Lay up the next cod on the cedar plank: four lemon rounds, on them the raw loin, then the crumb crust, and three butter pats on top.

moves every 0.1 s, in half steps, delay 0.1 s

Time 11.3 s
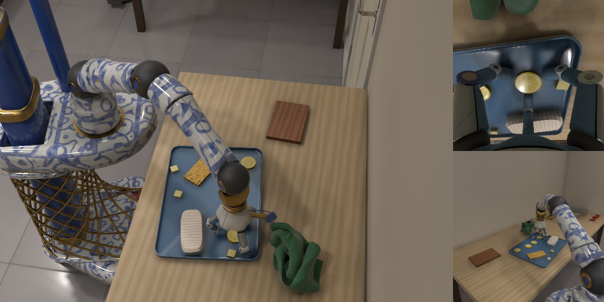C550 R499816439500600500435500424048t500468633i528516633m472516633e450732501

Ri495498500m505498500
Ri496498500m504498500
Rt500504499i497498499m503499499
Rt500510496i491495495m509495495
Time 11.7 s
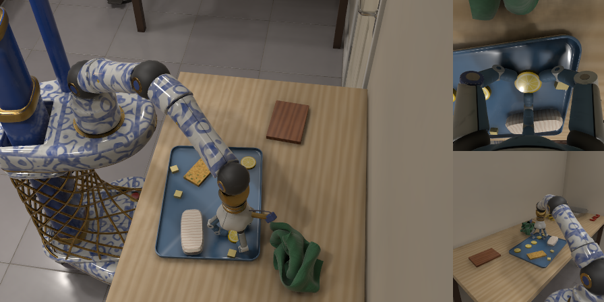C550 R499816439500600500435500424039t500472632i523513632m477513632e450732501

Rt500514494i485491491m515491491
Rt500514493i483491489m516490489
Ri485491491m515491491
Rt500510496i488493493m512493493
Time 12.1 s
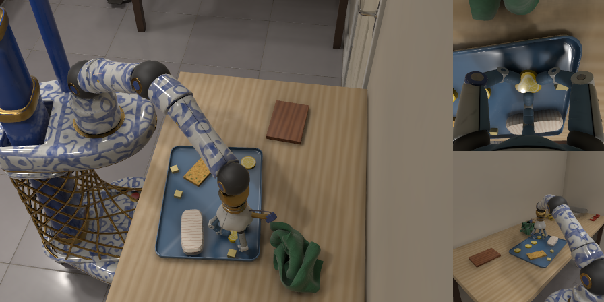C550 R499816439500600500435500424026t500479630i518510629m482510628e450732501

R498500499t500504498i494496497m506497497
R498498499t500495501i504502502m496502502
Rt500490502i509506503m490506504
R500500500500494500500t500491502i509506503m491506504
